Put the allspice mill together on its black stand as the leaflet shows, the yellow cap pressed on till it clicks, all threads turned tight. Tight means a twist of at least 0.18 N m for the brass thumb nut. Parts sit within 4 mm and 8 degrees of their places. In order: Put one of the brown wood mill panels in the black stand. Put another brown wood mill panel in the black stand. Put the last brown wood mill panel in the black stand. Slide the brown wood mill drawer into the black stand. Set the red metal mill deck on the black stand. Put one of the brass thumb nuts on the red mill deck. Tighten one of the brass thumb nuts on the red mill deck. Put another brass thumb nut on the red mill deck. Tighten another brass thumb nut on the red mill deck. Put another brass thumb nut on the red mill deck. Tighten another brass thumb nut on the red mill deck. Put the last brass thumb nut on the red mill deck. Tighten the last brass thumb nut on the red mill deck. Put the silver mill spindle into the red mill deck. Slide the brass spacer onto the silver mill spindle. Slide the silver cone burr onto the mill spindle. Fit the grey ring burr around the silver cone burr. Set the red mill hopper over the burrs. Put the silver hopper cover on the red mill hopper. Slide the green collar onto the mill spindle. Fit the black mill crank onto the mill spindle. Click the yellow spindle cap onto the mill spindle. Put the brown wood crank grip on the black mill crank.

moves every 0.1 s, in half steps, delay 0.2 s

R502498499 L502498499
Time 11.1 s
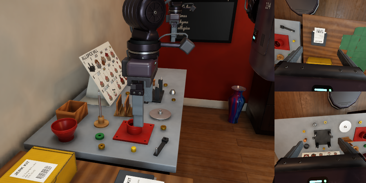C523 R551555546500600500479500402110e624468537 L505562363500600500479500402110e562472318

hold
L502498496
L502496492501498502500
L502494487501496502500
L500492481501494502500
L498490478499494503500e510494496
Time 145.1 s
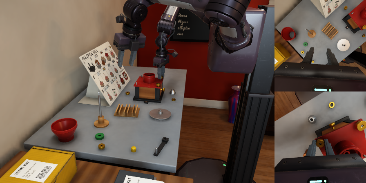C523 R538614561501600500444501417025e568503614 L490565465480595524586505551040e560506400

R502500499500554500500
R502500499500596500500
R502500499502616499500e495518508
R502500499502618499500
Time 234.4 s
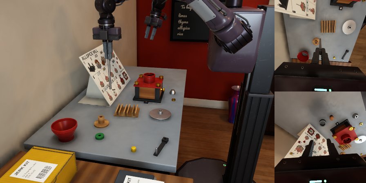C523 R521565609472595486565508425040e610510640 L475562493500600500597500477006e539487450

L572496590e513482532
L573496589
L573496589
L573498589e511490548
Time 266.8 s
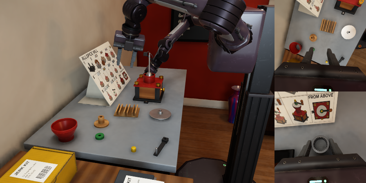C523 R507628598437576515523500597055e595537641 L490565465480595524598519504043e558511400

R502398492502492496500
R503400489501490494500
R504402483500488493500
R507402477502482492500
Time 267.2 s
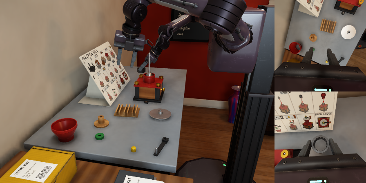C523 R507605596438578512518499598055e599529642 L490565465480595524598519504043e558511400

R508400471504476491500
R511398458503464486500e494456490
R514396442502450485500e493454488
R518408426499434484500e490462487
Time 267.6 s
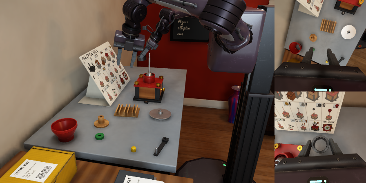C523 R508587592442581506505497600055e600524642 L490565465480595524598519504043e558511400

R522424414498422485500e483470487
R523444408495416491500e479482489
R523460408489414497500e480490491
R523470408484414505500e480500494
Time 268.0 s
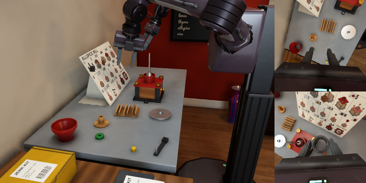C523 R512568577455587482460498591055e598515639 L490565465480595524598519504043e558511400

R524476410480416513500e480506494
R522500418479426515500
R518528435479442515500
R512558462487466510500
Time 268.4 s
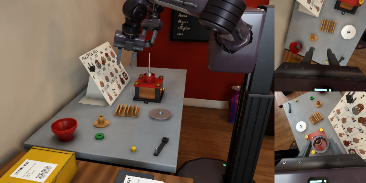C523 R517561555477582447410503544055e593516638 L490565465480595524598519504043e558511400

R504578488495486503500
R503586498
R503588501498500501500
R504586502
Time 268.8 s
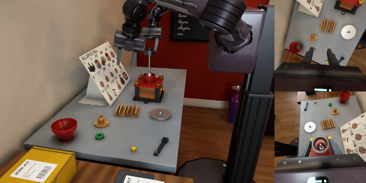C523 R519573548485577438403500523055e591521638 L490565465480595524598519504043e558511400

R504578502e490520499
R503558501
R503536501
R503516501
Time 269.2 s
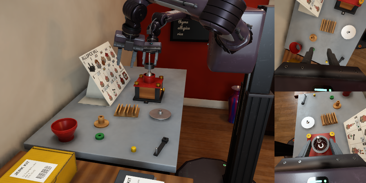C523 R519592548485576437403500523055e589527639 L490565465480595524598519504043e558511400

hold
hold
hold
hold
R502500499
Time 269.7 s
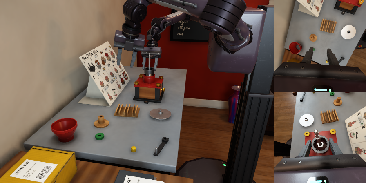C523 R519597548485576437403500523055e589529639 L490565465480595524598519504043e558511400

R503504498
R503506498
R502506499
R502508499
R503508501
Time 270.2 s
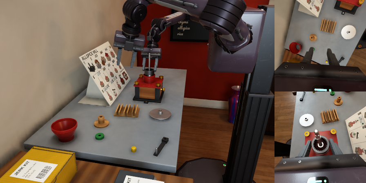C523 R519599548485576437403500523055e588529638 L490565465480595524598519504043e558511400

R503508501
R503508501
R503512501
R502510499
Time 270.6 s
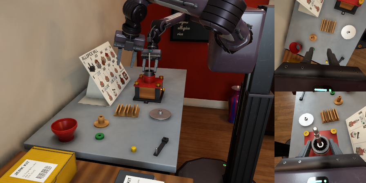C523 R519600548485576437403500523055e588530638 L490565465480595524598519504043e558511400

R502504499500500500510
R503500501500500500509
hold
hold
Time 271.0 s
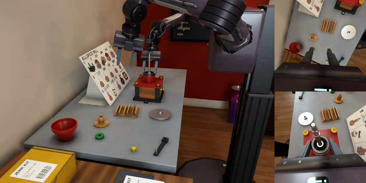C523 R519602548485576437403500523055e587530638 L490565465480595524598519504043e558511400

hold
hold
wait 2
R505484511 L491512496499500498540
R509468525 L476528491495500496540
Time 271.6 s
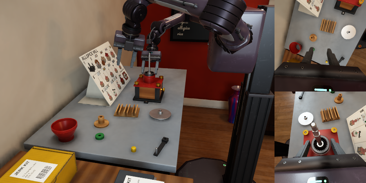C523 R519602548485576437403500523064e587530638 L490565465480595524598519504043e558511400

R511450540 L457550484491498494540
R514436553 L441566480490498492540
R514430562503500501500 L431578477489498490540
R516430563 L428580474488498491540
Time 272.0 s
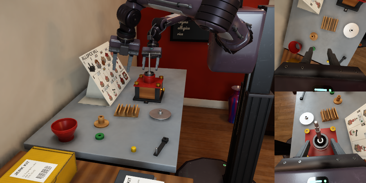C523 R520596553485576437403500523064e592529640 L484571463483596521599516505052e553510403

R513434567508500502500 L425582473488500491529
R508440575515502502500 L428582474488500491500
R505446581521504504500e518474498 L428580474488498491500e431522590
R502452588526504505500e512470497 L428578474489498493500e433534600
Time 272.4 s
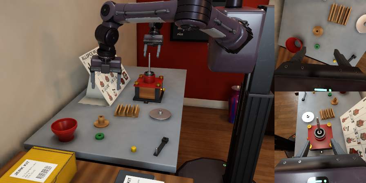C523 R523581567484578440403498524064e603526643 L468589458491599512600508504095e540511415

R499456602535504507500e503468493 L436570476490498495500
R495460609542506507500e502460492 L448558480490500495500
R495468602542506507500e502452487 L465538489493500497500
R496476589539506506500e503454486 L480522494497500499500
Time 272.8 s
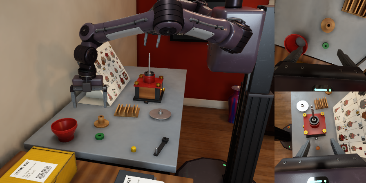C523 R523571587479588457404489525064e608521643 L453607452498600503600502505110e526518435

R498482565529504505500e500462488 L491508494
R496490540521502504500e498468489
R498496520
hold
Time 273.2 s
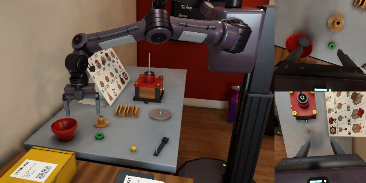C523 R521565606473595482406478525064e610513641 L446613450500600500600500505110e521525446

hold
hold
hold
hold
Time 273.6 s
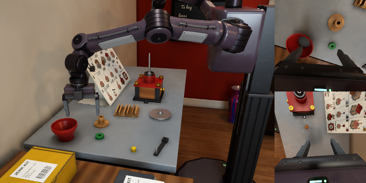C523 R521565609472595486406476524064e610511640 L446613450500600500600500505110e521525446

L506498499
R503500498
hold
R503498498
hold
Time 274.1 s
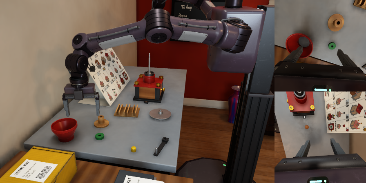C523 R521565608472595486406476524064e610511640 L446613450500600500600500505110e522525445

hold
B503502500
B511508500
B522515500
L499506494 B531521500
B534523500
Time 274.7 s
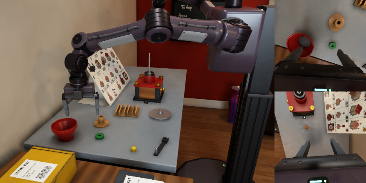C523 R519564608472595486406476524064e605511638 L444611449499600500600501505110e516525444

B530520500
B520514500
R517494504499502503500
hold
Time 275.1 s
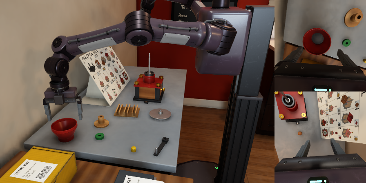C523 R502565601473595486406477524064e593510633 L428614443501600500600499505110e504525438

hold
hold
L497510499499500498500
hold
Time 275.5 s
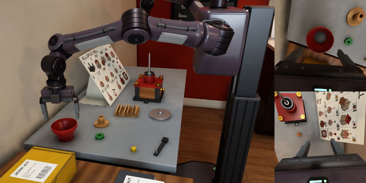C523 R504564601471595486406475525064e592511632 L429611442499600500600501505110e503524437

hold
hold
hold
L506496499
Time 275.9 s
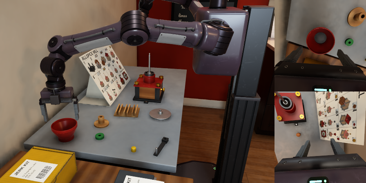C523 R501565600472595486406476525064e591511632 L427613442501600500600500505110e502525438

L501498502
L497494511500502500500
L495488522500504500500
L496492521
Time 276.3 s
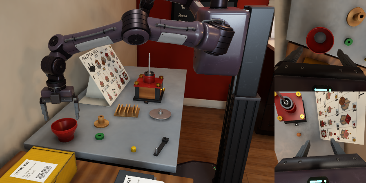C523 R502565601472595486406476525064e591511632 L427612442500600500600500505110e502525438

L499502514501502502500
L501506506
hold
L503500498500500500500
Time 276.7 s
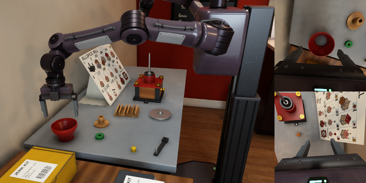C523 R502565601472595486406476525064e591511632 L425612447500600500600500503110e501525442

hold
hold
L511514498
L515532498
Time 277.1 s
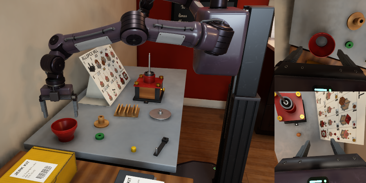C523 R502565600472595486406476525064e591511632 L425612447500600500600500503110e501526442

L512544497
L508546498e494542509
L504538500
L506526499
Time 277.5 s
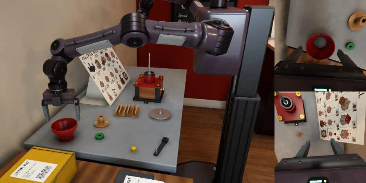C523 R502565600472595486406476525064e591511632 L427618447500600500600500503110e501528440

L504512500
hold
hold
L504498500500500500489
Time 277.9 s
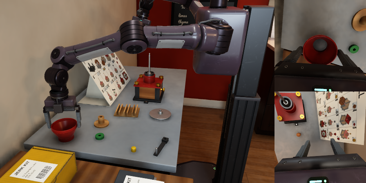C523 R502565601472595486406476525064e591511632 L427625447500600500600500503110e501533440

hold
hold
hold
hold
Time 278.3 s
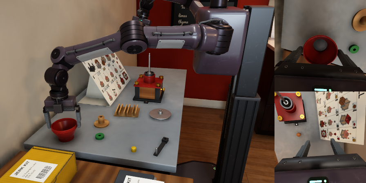C523 R502565601472595486406476525064e591511632 L427625447500600500600500503106e501533441

hold
L507482500
L509466504
L523454521
L541450543
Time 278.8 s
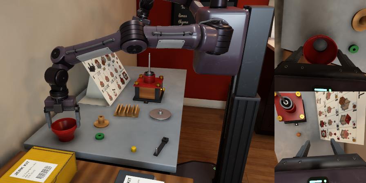C523 R502565601472595486406476525064e591511632 L427624447500600500600500502104e501532440

L553452563
L560460574
L563464579
L564468580
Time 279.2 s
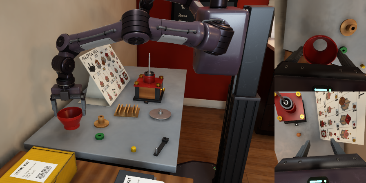C523 R502565600472595486406476525064e591511632 L434614456499600500600501503104e503523433

L562472582502498499500
L562474577
L554476568e500484519
L545480554e501474528
